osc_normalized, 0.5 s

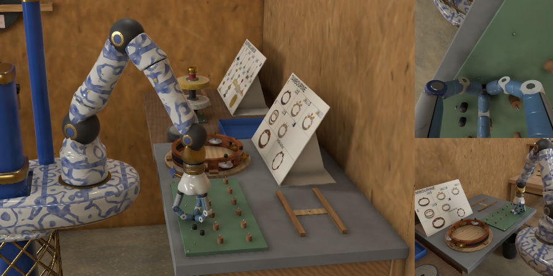R 357 -240 866, 0 0 -100, 100 3 0, 9, tips 0 -12 133, 11 7 133, -11 7 133. Base. Camera 71 -1758 1705, 19 91 -36, 98 -21 0

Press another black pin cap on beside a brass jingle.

[0.000, 0.000, 0.011, 0.000, 0.000, 0.000, 1.00, 0.000, 0.031, -0.014, -0.034, -0.020, -0.022, 0.034, -0.020, -0.022, 0.000, 0.000, 0.000]
